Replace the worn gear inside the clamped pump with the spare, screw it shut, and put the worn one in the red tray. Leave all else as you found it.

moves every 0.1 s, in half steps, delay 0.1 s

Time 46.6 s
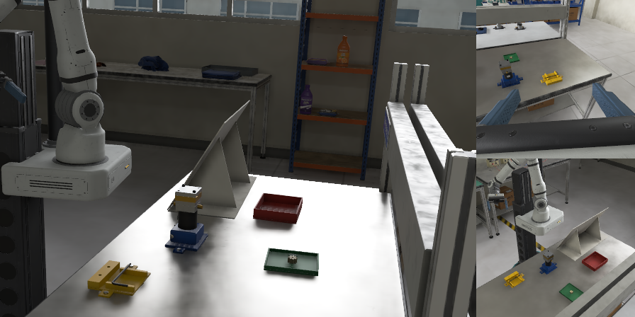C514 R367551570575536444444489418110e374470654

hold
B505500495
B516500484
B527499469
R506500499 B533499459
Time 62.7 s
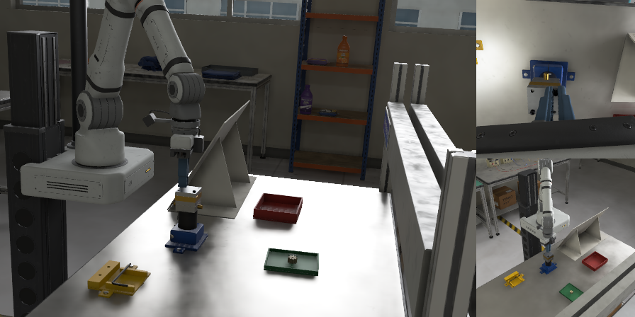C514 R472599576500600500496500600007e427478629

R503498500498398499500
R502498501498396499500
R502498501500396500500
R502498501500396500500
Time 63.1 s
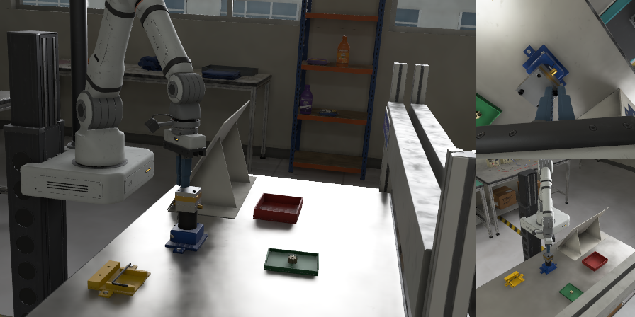C514 R472599576500600500427500568007e427478629

R502498501500396500500
R502498501500398500500
R502498501500398500500
R502500501500404500500
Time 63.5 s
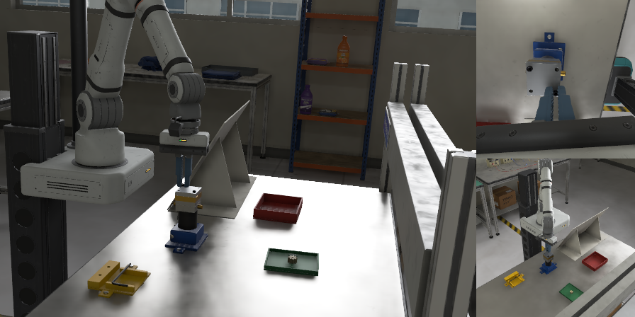C514 R472599576500600500400500507007e427478629

R502500501500440500500
R502500501500478500500
hold
hold
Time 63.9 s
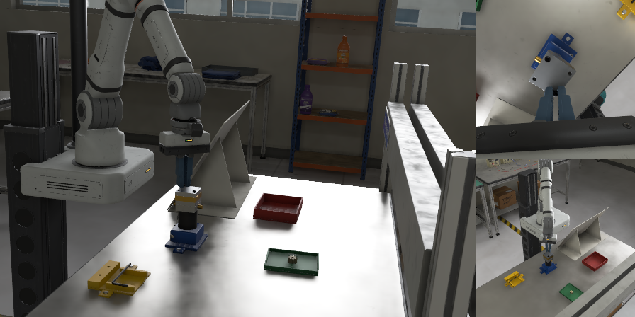C514 R472599576500600500412500452007e427478629

R502500501500502500510
R502500501500502500507
hold
hold
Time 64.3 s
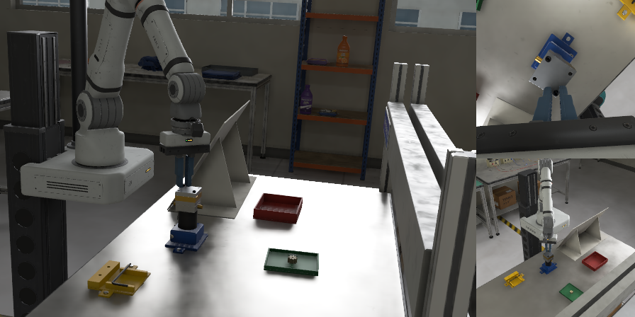C514 R472599576500600500412500453016e427478629

R497498500500508500500
R499498502500544500500
R500500500501582498500
R500500500501600498500
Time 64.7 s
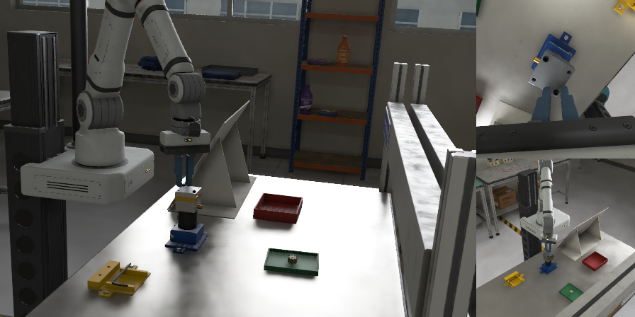C514 R472599576500600500406500466014e427478629

R500500500500602500500
R500500500500602500500
R500500500500604500500
R500500500500604500500
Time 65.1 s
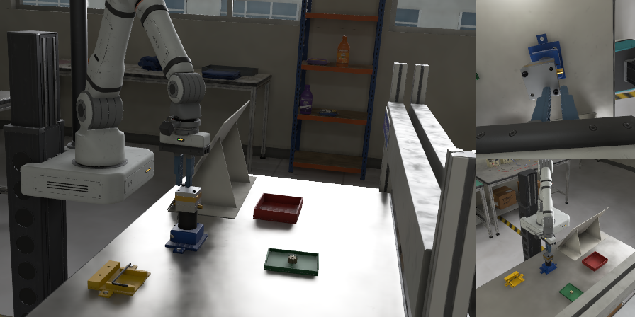C514 R472599576500600500408500540014e427478629

R500500500500602500500
R500500500501602498500
R500500500501604498500
R500498500500604500500
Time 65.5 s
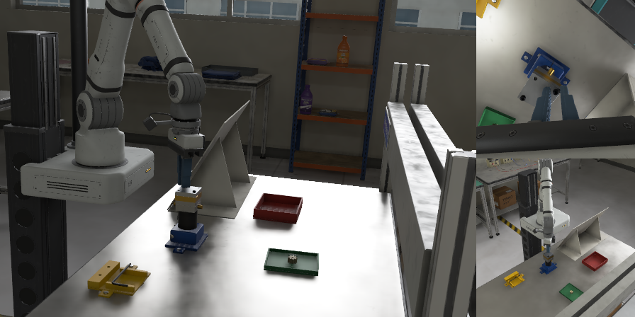C514 R472599576500600500463500593014e427478629

R500498500502604501500
R500500500500602500500
R498500499500602500500
R500500500501604498500
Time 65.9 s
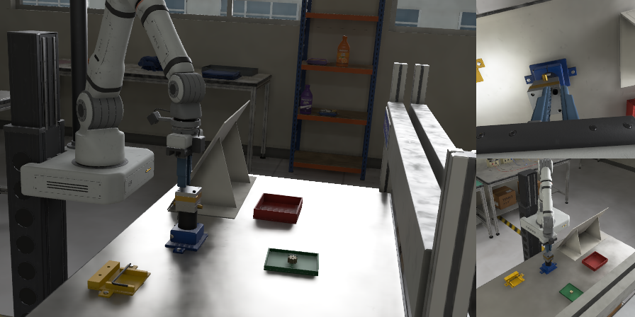C514 R472599576500600500539500592014e427478629

R500500500501604498500
R500500500500602500500
R500500500500602500500
R500500500500604500500
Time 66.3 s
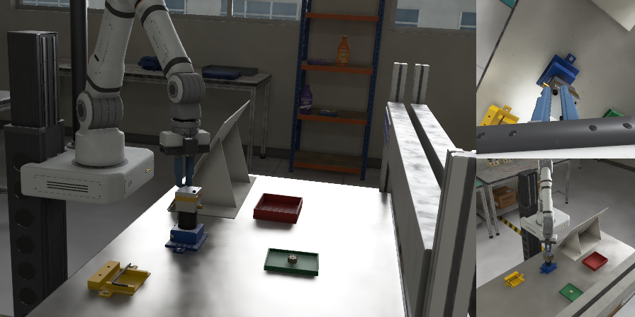C514 R472599576500600500593500538014e427478629

R500500500501604498500
R500498500501604498500
R499498502500604500500
R500500500500602500500
